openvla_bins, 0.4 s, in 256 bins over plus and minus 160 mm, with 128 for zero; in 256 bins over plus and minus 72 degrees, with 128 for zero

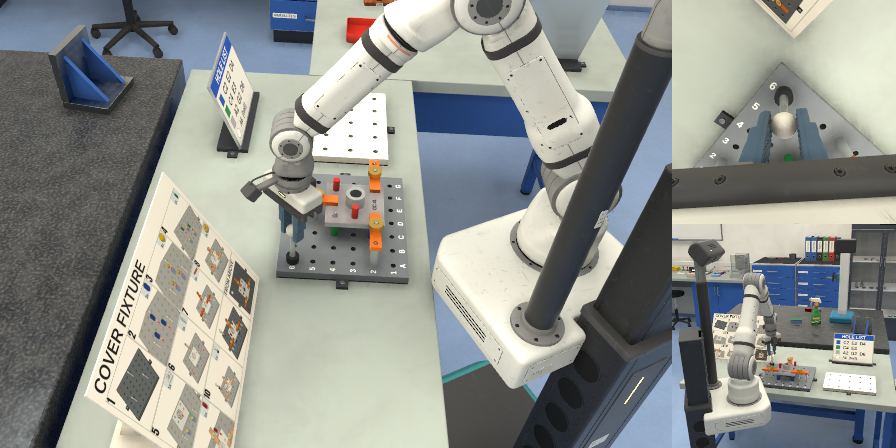R -83 12 1210, -5 71 70, -70 -53 48, 24. Base. Camera 1816, 4 -71 -70

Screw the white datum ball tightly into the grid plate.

128 128 128 128 128 128 78 128 128 128
